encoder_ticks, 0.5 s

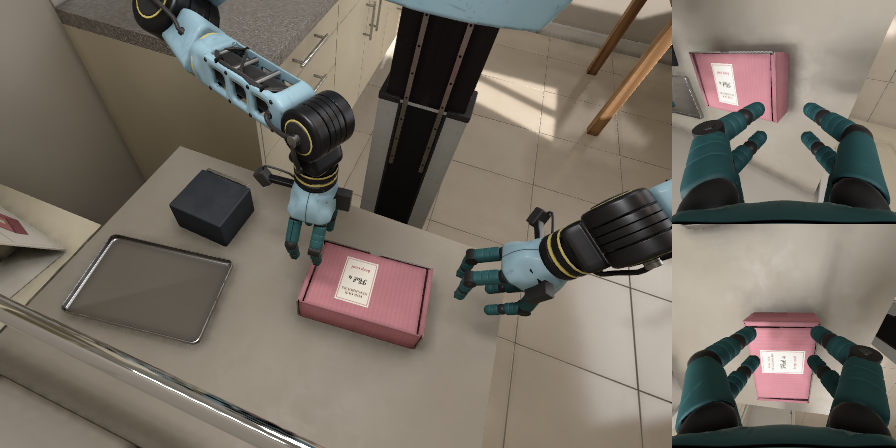R joints 39 34 -73 110 43 -89 -116, 372 -84 149, 7 1 -100, -99 -10 -7, 56, tips 19 -36 131, 19 36 131, -19 35 131, -19 -37 131. L joints 23 64 -55 116 70 -59 -42, 363 187 155, 4 -38 -92, -9 92 -39, 39, tips 18 28 131, 19 -28 131, -19 -28 131, -19 28 131. Torso joints 841. Base. Camera 684 50 666, -56 -17 -81, -37 93 5
2493,2429,1216,3300,2535,1040,733,56,19,-36,131,19,36,131,-19,35,131,-19,-37,131,2306,2773,1422,3371,2841,1375,1566,39,18,28,131,19,-28,131,-19,-28,131,-19,28,131,841,0,0,2048

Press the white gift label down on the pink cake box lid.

2497,2527,1245,3360,2561,1059,699,56,19,-36,131,19,36,131,-19,36,131,-19,-36,131,2272,2894,1461,3400,2967,1435,1472,40,18,29,131,19,-28,131,-19,-29,131,-19,29,131,842,0,0,2048
